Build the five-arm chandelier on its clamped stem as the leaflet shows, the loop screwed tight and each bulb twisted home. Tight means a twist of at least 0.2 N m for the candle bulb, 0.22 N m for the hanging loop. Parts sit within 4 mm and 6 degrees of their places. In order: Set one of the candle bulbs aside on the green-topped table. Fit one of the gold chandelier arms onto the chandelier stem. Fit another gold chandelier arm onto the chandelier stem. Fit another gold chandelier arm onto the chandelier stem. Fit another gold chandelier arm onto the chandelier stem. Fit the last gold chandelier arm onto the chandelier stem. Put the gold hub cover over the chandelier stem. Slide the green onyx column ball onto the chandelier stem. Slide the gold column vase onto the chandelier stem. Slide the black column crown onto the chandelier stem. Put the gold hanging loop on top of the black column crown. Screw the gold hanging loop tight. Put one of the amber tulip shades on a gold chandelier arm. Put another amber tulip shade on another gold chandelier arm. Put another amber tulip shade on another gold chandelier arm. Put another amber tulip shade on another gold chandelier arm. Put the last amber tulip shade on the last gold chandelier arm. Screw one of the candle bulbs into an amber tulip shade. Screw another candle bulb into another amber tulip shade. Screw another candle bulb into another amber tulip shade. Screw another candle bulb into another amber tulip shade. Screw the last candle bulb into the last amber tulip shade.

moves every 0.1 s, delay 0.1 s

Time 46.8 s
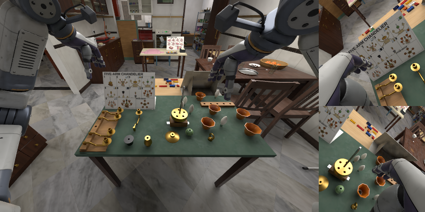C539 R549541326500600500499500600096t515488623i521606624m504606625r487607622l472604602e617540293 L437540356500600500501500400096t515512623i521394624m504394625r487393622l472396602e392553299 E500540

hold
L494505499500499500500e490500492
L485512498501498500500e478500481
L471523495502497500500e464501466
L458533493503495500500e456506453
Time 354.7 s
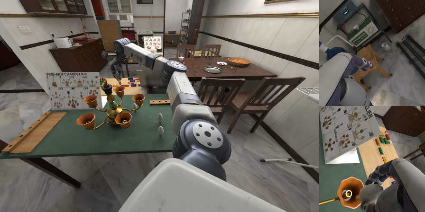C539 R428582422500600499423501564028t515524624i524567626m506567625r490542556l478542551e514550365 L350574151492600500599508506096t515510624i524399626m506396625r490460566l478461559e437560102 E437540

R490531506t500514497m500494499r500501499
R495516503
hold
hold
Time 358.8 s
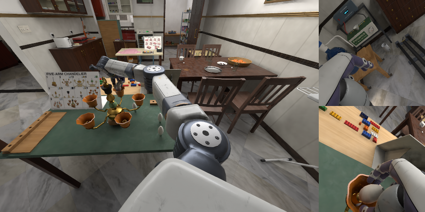C539 R424599424499600497511503599044t515517624i524576626m506576626r490541562l478540556e497551361 L350573151492600500599508506096t515510624i524399626m506396625r490460566l478461559e437559102 E437540

R500500500500469500500
R500500500500459501500r500500502
R501500500500455501500r500500502l501500501e528502506
R501500500500455501500
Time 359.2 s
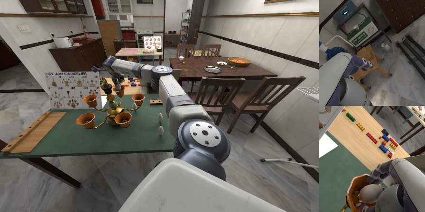C539 R424599424500600497463503593043t515518624i524576626m507576626r490541565l478539558e508553364 L350573151492600500599508506096t515510624i524399626m506396625r490460566l478461559e437559102 E437540

R500499500500462501500r500499501
R500500500500473501500t500506500i500493500m500493500
R499500500500486501500t500503500i500498500m500498500
Rt501515498i499492499m499493498r500500498l500500499
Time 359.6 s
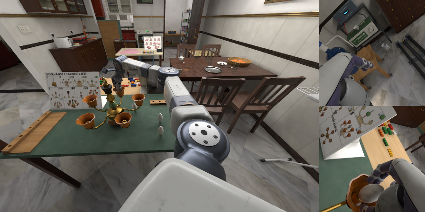C539 R424599424501600497426503567040t515519624i524574626m507574626r490540566l479540559e510554364 L350573151491600500599509506096t515510624i524399626m506396625r490460566l478461559e437559102 E437540

Rt500504500i500494500m500494500r499500500l500500501
R500500500500500500500t500498500m500495500
Rt500506499i500497499m500498499
Rt502522494i499491497m499492496r500500497l500500498
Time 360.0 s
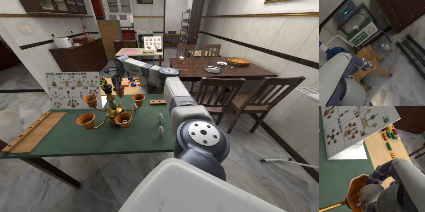C539 R424599424501600498423502564031t515523624i524568626m506569626r490540566l479539560e510554364 L350573151492600500599508506096t515510624i524399626m506396625r490460566l478461559e437559102 E437540

Rt503535487i498486495m499487494
R500500500500501500500t504535486i498484495m500486494l501500497
R500500500500507500500t504535486i498482495m500484494r500500497l501501498
R500500501500515500500i498482494l501501498
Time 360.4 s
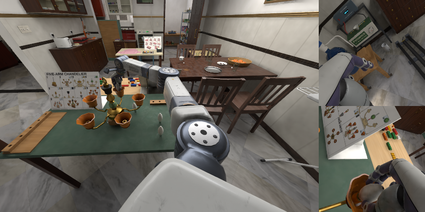C539 R424599424501600497423502564026t515527624i524568625m506568624r490540563l479540557e510554364 L350573151491600500599509506096t515510624i524399626m506396625r490460566l478461559e437559102 E437540

R500500500500524500500r500500497l500500498
R500500500500531500500r500500497l500500498
R499501500500534500500
R499501500500535499500t506533487i497484495r500501497l500501498e479493496
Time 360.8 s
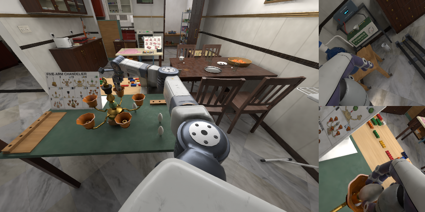C539 R424599424500600497453502588026t513527624i525567625m506568625r490540560l478540554e508553364 L350573151492600500599509506096t515510624i524399626m506396625r490460566l478461559e437559102 E437540

R500500501500535499500
R500500501500533500500t510531488i497485496m499484494l500501498
R500500501500528500500t511530489i497487496m499485494r500501499l500501498
R500500501500521500500t513529490i497488496
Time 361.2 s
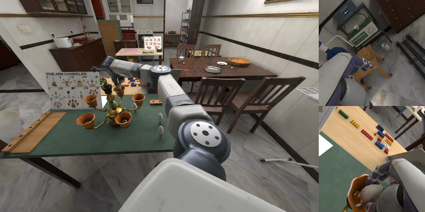C539 R424599424498600498499502600026t509527623i525566625m506569625r490541557l478541552e498551362 L350573151492600500599508506096t515510624i524399626m506396625r490460566l478461559e437559102 E437540

R500500500500512499500t514527491i497489497m499486495r500501499
Rt517526491i497490497r500501499
Rt518525492i497491497m499486495r500502499
Rt519525492
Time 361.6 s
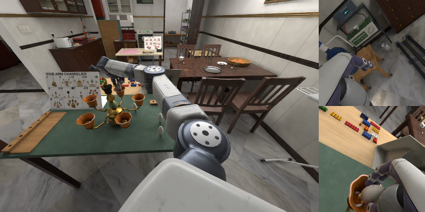C539 R424599424499600498512502599025t507527623i524565625m507569625r490542556l478542551e495551361 L350573151492600500599508506096t515510624i524399626m506396625r490460566l478461559e437559102 E437540

Rt514519495i498493498m499490496
Rt504506499i500497499m500496499r500499500
Rt498499500i500501500m500501500
Rt499497500i500503500m500503500
Rt500496500i500505500m500505500
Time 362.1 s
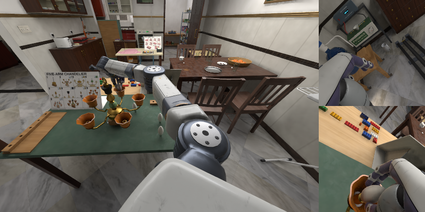C539 R424599424499600498513502599030t507524624i524567625m507572625r490542556l478542551e495551361 L350573151492600500599508506096t515510624i524399626m506396625r490460566l478461559e437559102 E437540

R500501500t504489500i500511500m500510500r500500503l501498503
Rt506492500i500508500m500505500r500499504l500499503
Rt506496501m500501500r500498507l501498506
Rr500500504l500499504
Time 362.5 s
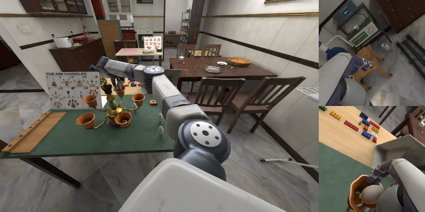C539 R424599424499600498513502599047t512516624i524577625m507579625r490541560l478540554e495551361 L350573151492600500599508506096t515510624i524399626m506396625r490460566l478461559e437559102 E437540

Rr500500504
Rt501501500l500500502
Rr500500502
Rr500500502
R500499500l501500501
R500496500r500499501
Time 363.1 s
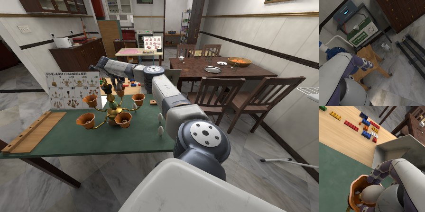C539 R424599424499600498513502599045t514517624i524577625m507577625r490541565l478540558e495551361 L350573151492600500599508506096t515510624i524399626m506396625r490460566l478461559e437559102 E437540

R500490500t501499500
R500479501l500500501
R501469501t500497500i499504500m500503500
R505467502t500497500e502482499
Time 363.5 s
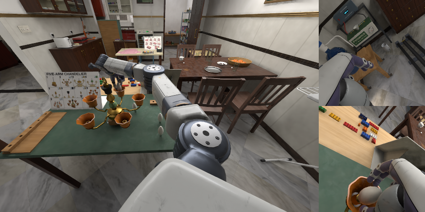C539 R424593425499600498513502599046t515516624i524577625m507577625r490540566l479539559e494548360 L350573151492600500599508506096t515510624i524399626m506396625r490460566l478461559e437559102 E437540

R511471505500499500500e508485501
R528487512
R543505519500498500500
R552516523500497500500
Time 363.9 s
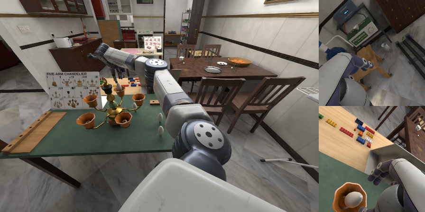C539 R429583427499600498512502599052t515514624i523580625m507580625r490540566l479539560e499545362 L350573151492600500599508506096t515510624i524399626m506396625r490460566l478461559e437559103 E437540

R554519523500497500500
R554519521500497500500
R553518520500497500500
R553518521501497500500
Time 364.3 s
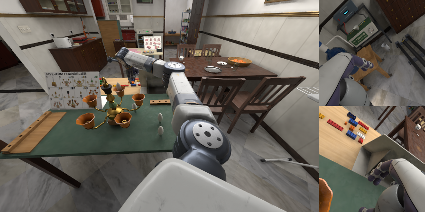C539 R454592437499600498507502600052t515514624i523580625m507580625r490540566l479539560e523550365 L350573151491600500599509506096t515510624i524399626m506396625r490460566l478461559e437559102 E437540

R554518522501497500500e537504498
R554518522500497500500
R553518522500497500500
R554519522501497500500
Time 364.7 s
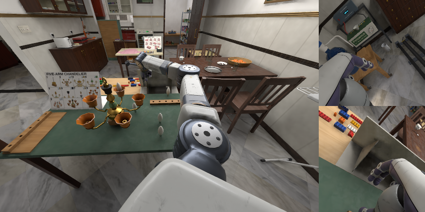C539 R477599447499600498503502600052t515514624i523581625m507580625r490540566l479539560e538553364 L350573151491600500599509506096t515510624i524399626m506396625r490460566l478461559e437559102 E437540

R553518522501497500500
R554518522
R554518521501498500500
R553518521501497500500
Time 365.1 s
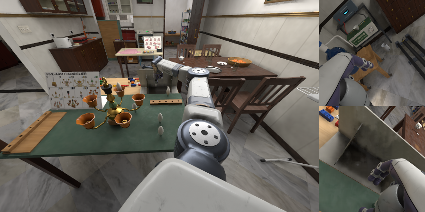C539 R499607456500600499499501600052t515514624i523581625m507580625r490540566l479539560e546555362 L350573151491600500599509506096t515510624i524399626m506396625r490460566l478461559e437559102 E437540

R552518521501497500500
R541514517501498500500
R530510512
R514504506
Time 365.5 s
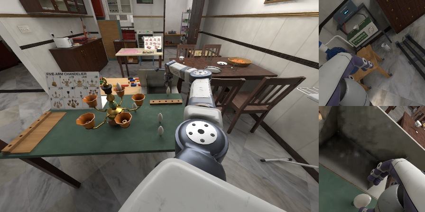C539 R518613463500600500496500600052t515514624i523581625m507580625r490540566l479539560e547556362 L350573151491600500599509506096t515510624i524399626m506396625r490460566l478461559e437559102 E437540

hold
R499500500500499500500
hold
hold
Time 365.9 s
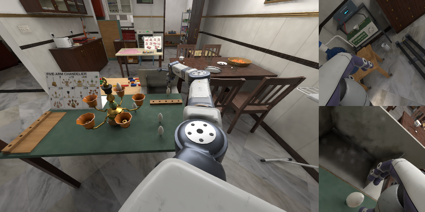C539 R521615465499600500495500600052t515514624i523581625m507580625r490540566l479539560e546557362 L350573151492600500599508506096t515510624i524399626m506396625r490460566l478461559e437559102 E437540

R500507500
R500514500
R500522500
R500528499
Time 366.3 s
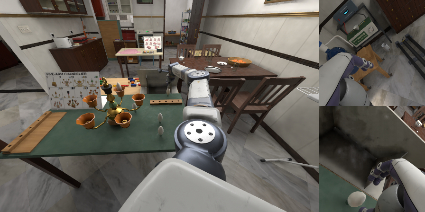C539 R521618465500600500495500600052t515514624i523581625m507580625r490540566l479539560e545558362 L350573151492600500599508506096t515510624i524399626m506396625r490460566l478461559e437559102 E437540

R499529499
R500527499
R500520500
R500513500
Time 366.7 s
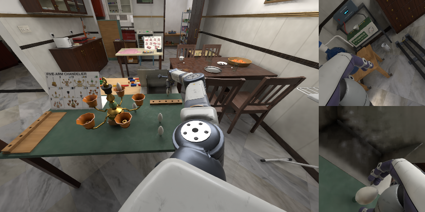C539 R521630465500600500495500600052t515514624i523581625m507580625r490540566l479539560e542562363 L350573151492600500599508506096t515510624i524399626m506396625r490460566l478461559e437559102 E437540

R500506500
R500502500
hold
Rt500507500i500494500m500494500
Rt500513500i500488500m500488500
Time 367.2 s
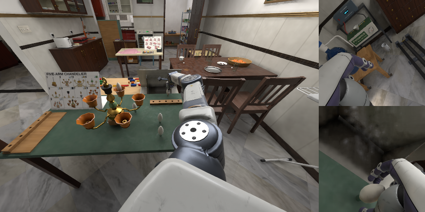C539 R521633465500600500495500600051t515514624i523580625m507580625r490540566l479539560e541563363 L350573151492600500599508506096t515510624i524399626m506396625r490460566l478461559e437559102 E437540

Rt500512500i500489500m500488500
Rt500510500i500490500
Rt500502499i500501500m499499499l500500499
Rt501508497i500499499m499497498r500500497l500500498
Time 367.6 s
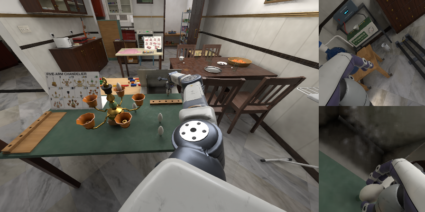C539 R521633465500600500495500600030t515524625i524568625m507570626r490540566l479539560e541563363 L350573151492600500599508506096t515510624i524399626m506396625r490460566l478461559e437559102 E437540

Rt501513496i499497498m499494497l501500497
Rt501511497m500494498r500500497
Rt500511498i500494499m500492498r500500497l501500498
Rr500500497l500500498
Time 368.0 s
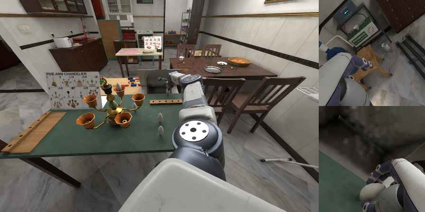C539 R521633465500600500495500600028t516526623i523570624m506570625r490540563l479539557e541563363 L350573151492600500599508506096t515510624i524399626m506396625r490460566l478461559e437559102 E437540

Rr500500497l500500498
R500497500t500512497m500493498r500500497l500500498
R500494500
R500487500r499501498l500501498
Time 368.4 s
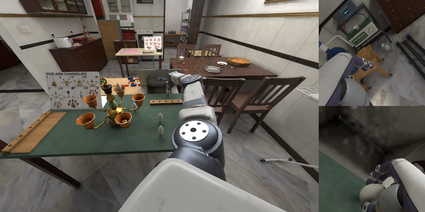C539 R521632465500600500495500600028t515525624i524568625m506569625r491540559l479540554e542562363 L350573151492600500599508506096t515510624i524399626m506396625r490460566l478461559e437559102 E437540

R500481500
R500481500
R500486500r500501499l500501498
R500493500
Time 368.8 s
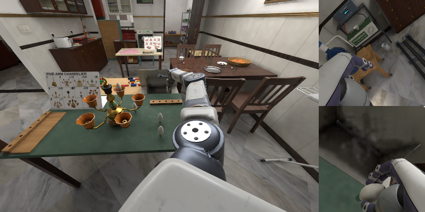C539 R521625465500600500495500600028t515526624i524568625m506569625r490541558l478541552e544560362 L350573151491600500599509506096t515510624i524399626m506396625r490460566l478461559e437559102 E437540

hold
R500500500t500513497i499494499m500493498r500501499
hold
R499499498500499500500
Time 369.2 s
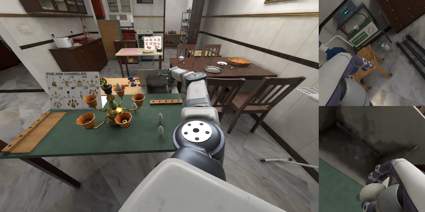C539 R521624465500600500495500600028t515526624i524568625m506569625r490542556l478541551e544559362 L350573151492600500599508506096t515510624i524399626m506396625r490460566l478461559e437559102 E437540

R494494492500494500500
R486487484500488500500
R478479472500479500500
R471473463500472500500
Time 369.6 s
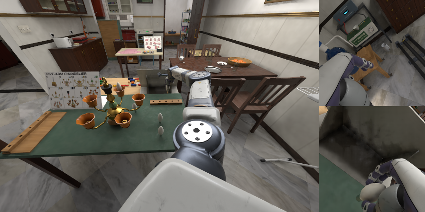C539 R517620460500600500482500598028t514526624i524568625m506569625r490542556l478541551e553556359 L350573151492600500599508506096t515510624i524399626m506396625r490460566l478461559e437559102 E437540

R467469459500469501500
R465469459500468501500
R465469459499468501500
R465469459499467500500t502513497m500492498r500501499e509502495 Le500500501
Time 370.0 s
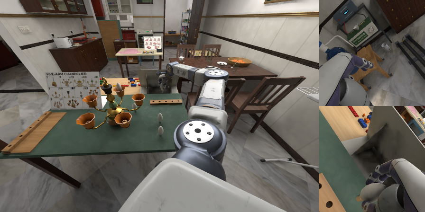C539 R503608443500600501441499581028t514526624i524568625m506569625r490542556l478541551e563553355 L350573151491600500599509506096t515510624i524399626m506396625r490460566l478461559e437559102 E437540

R466469459499467500500
R466469459499467501500
R466469459499468501500
R465470459499468501500
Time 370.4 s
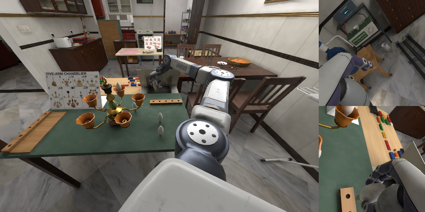C539 R489594426499600501411499546027t515526624i524568625m506569625r490543556l478542551e564553355 L350573151492600500599508506096t515510624i524399626m506396625r490460566l478461559e437559102 E437540

R464469459499467500500
R465470459499467500500
R467474461499468501500
R470482464499468501500e474496510
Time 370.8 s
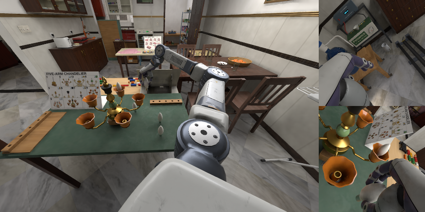C539 R477583411499600500400499506027t515526624i524568625m506569625r490543556l478542551e558553357 L350573151492600500599508506096t515510624i524399626m506396625r490460566l478461559e437559102 E437540

R476504472499468500500e475497510
R483527481499469500500e477500508
R491535490499475500500e482503506
R495530495499482500500e487503504
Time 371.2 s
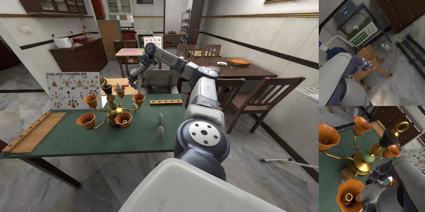C539 R466587398499600499410499457027t515526624i524568625m506569625r490543556l478542551e548553362 L350574151492600500599508506096t515510624i524399626m506396625r490460566l478461559e437559102 E437540

R498517498499491500500e493501502 Le498503501
hold
hold
R501500500500500500500
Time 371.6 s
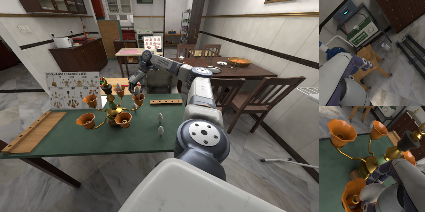C539 R465592397499600498416498446027t515526624i524568625m506569625r490543556l478542551e546553362 L350573151492600500599508506096t515510624i524399626m506396625r490460566l478461559e437560102 E437540

hold
hold
R500502500
R501504500
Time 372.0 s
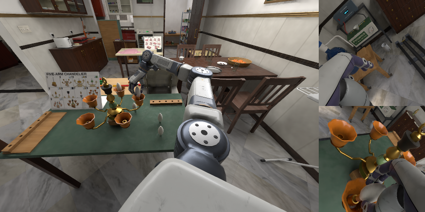C539 R466592397499600498416498446027t515526624i524568625m506569625r490543556l478542551e546553362 L350573151492600500599508506096t515510624i524399626m506396625r490460566l478461559e437560102 E437540

R501507500500500501500
R501509500
R501509500499500501500
R500507500
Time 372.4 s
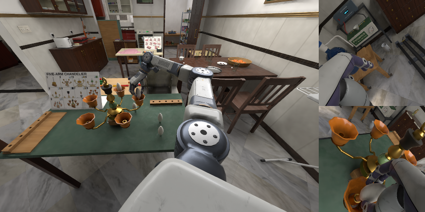C539 R466596397498600498416498446027t515526624i524568625m506569625r490543556l478542551e547554362 L350573151492600500599508506096t515510624i524399626m506396625r490460566l478461559e437560102 E437540

R500505500
R500503500
hold
hold
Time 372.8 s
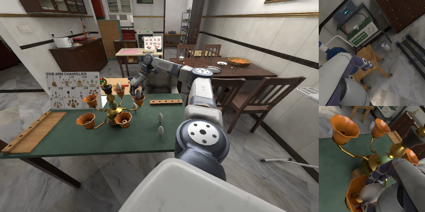C539 R466598397498600498416497446027t515526624i524568625m506569625r490543556l478542551e547554362 L350573151492600500599508506096t515510624i524399626m506396625r490460566l478461559e437560102 E437540

R500500500
hold
Rt501516496i498492498m500491497r499500501
R500501500t502527491i497486496m500486494l500500501
R500502500t503533487i497483494m499482492
R500504500t503534487i498482495
